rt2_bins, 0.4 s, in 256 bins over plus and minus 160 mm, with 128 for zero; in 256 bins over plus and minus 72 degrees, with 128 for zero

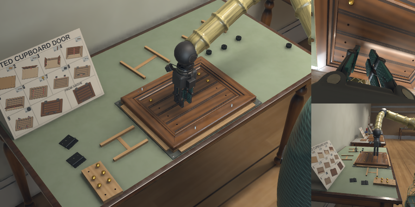R 630 -261 92, 0 0 -100, -48 -88 0, 28. Base. Camera 200 982 1361, 29 -65 -70, -91 -41 1

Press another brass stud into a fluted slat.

0 145 201 128 127 128 127 192 128 128 128
